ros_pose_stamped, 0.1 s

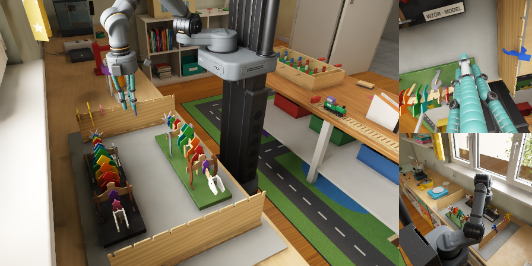R 556 110 222, -1 1 -100, 43 -90 -1, 24. Base. Camera 797 1035 710, -42 -71 -56, -86 51 0
pose: {position: {x: 0.5561, y: 0.1104, z: 0.2218}, orientation: {x: -0.975, y: -0.222, z: 0.004, w: 0.004}}
gripper: {position: 0.0242}
base: {forward: 0.0000, left: 0.0000, turn_left: 0.000}

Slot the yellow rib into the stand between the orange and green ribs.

pose: {position: {x: 0.5904, y: 0.0643, z: 0.2218}, orientation: {x: -0.975, y: -0.221, z: 0.002, w: 0.001}}
base: {forward: 0.0001, left: 0.0001, turn_left: 0.000}
